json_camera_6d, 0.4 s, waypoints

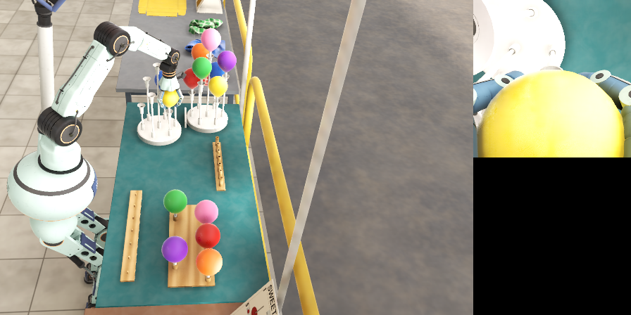R -316 -255 2131, -9 75 65, 32 64 -70, 52, tips 0 -37 146, 28 15 145, -28 16 146. Base. Camera 1435, 8 -76 -65
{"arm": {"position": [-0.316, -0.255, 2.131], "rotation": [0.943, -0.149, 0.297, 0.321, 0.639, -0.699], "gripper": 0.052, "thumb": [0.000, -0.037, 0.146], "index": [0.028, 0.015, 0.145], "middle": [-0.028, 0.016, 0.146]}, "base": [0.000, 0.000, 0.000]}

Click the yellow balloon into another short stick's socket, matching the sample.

{"arm": {"position": [-0.317, -0.242, 2.142], "rotation": [0.943, -0.149, 0.297, 0.321, 0.640, -0.698], "gripper": 0.036, "thumb": [0.000, -0.031, 0.145], "index": [0.021, 0.012, 0.143], "middle": [-0.021, 0.012, 0.143]}, "base": [0.000, 0.000, 0.000]}
